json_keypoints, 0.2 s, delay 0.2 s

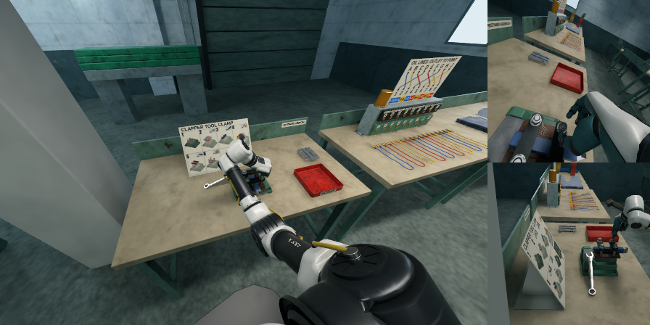R 506 -428 1015, 20 -13 -97, -43 -90 3, 18, tips 15 24 124, 15 70 125, 6 43 74, -10 40 66, -22 39 59. Base. Camera 64 -49 1568, 64 -41 -65, -53 -85 0
{"arm": {"points": [482.5, -412.3, 1131.5, 514.4, -410.5, 1014.3, 498.0, -444.8, 1015.5], "thumb": [15.2, 23.8, 124.0], "index": [15.5, 70.4, 124.8], "middle": [6.4, 43.3, 74.2], "ring": [-9.5, 40.2, 65.6], "little": [-21.7, 39.2, 59.2]}, "base": [0.0, 0.0, 0.000]}

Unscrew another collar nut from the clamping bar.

{"arm": {"points": [481.3, -415.2, 1108.4, 515.5, -415.7, 991.8, 494.1, -447.2, 991.9], "thumb": [15.7, 24.5, 124.0], "index": [15.4, 69.6, 124.7], "middle": [6.4, 43.5, 74.4], "little": [-21.4, 39.3, 58.7]}}
